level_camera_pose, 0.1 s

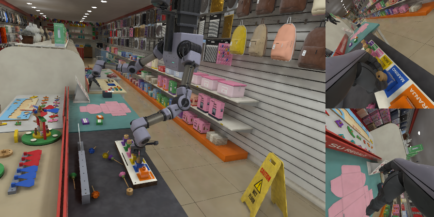R -625 417 2065, 16 82 56, -86 -16 48, 96, tips 15 -12 123, 26 105 124, 5 106 125, -16 106 122, -40 102 103. L -81 656 1130, 0 100 0, 25 0 -97, 28, tips 17 -25 124, 22 -68 125, 5 -69 125, -12 -43 56, -28 -40 51. Base. Camera 745, 2 28 96, 100 -8 0
R344604766516582556414484548096t500500500i500500500m500500500r500500500l500500500 L480664532500600500525500403028t500500500i500500500m500500500r500500500l500500500 B500500500

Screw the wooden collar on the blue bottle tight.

L479662532500600500528500404029t499500500i500499500m500499500
